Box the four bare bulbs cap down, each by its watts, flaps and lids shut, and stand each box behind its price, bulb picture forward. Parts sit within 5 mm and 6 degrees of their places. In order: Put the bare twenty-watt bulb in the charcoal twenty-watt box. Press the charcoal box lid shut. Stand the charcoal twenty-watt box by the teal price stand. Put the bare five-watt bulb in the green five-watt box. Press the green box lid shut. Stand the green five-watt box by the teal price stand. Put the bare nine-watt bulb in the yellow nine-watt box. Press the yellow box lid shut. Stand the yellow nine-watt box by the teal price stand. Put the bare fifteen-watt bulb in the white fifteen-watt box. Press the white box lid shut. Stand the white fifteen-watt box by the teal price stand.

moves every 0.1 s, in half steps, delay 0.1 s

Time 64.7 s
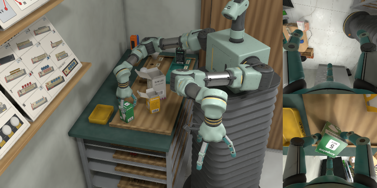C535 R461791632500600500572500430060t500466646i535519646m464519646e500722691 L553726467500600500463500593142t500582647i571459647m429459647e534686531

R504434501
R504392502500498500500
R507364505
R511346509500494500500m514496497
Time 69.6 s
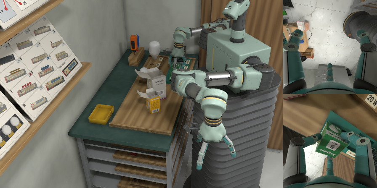C535 R542785729487599494527510596060t500467646i534521646m464521646e620719736 L553726467500600500463500593142t500582647i571459647m429459647e534686531

R515498506e508484499
R515498506e508478501
R510500503502500496500e495478507
R502502498505500493500e476470517
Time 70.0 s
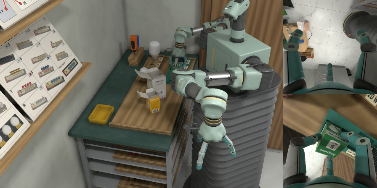C535 R544785730486599494527510596060t500467646i534521646m464521646e621716736 L553726467500600500463500593142t500582647i571459647m429459647e534686531

R495504495507500489500m515497497
R493504493508500485500
R491506493508500485500
R491504493508500485500m514497497
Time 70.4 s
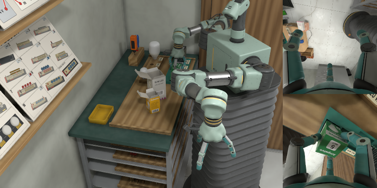C535 R542786730492600497528505596060t500467646i535521646m465521646e617712739 L553726467500600500463500593142t500582647i571459647m429459647e534686531

R493506493508500487500
R495508493505500491500
R497510494503500494500
R497512496
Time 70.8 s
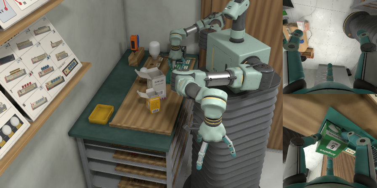C535 R541788729499600501528500596060t500467646i535521646m465521646e609710742 L553726467500600500463500593142t500582647i571459647m429459647e534686531

R499510496
hold
hold
hold
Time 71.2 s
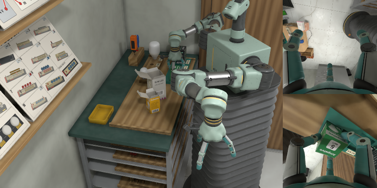C535 R540789729500600501528499596060t500467646i535521646m465521646e607711742 L553726467500600500463500593142t500582647i571459647m429459647e534686531

R502498498t500502500i490497498m510498498
Rt500501500i497499500m503499500
Rt500499500i501500500m499500500
Rt500498500i502501500m498501500
Rt500496500i502502500m497502500
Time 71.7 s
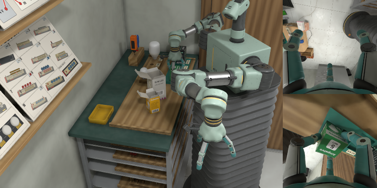C535 R540789729500600501528499596062t500466646i536521647m464521647e607711742 L553726467500600500463500593142t500582647i571459647m429459647e534686531

Rt500494500i503503500m496503500
Rt500490500i506504500m495503500
Rt500491500i505503500m498501500
Ri502500500
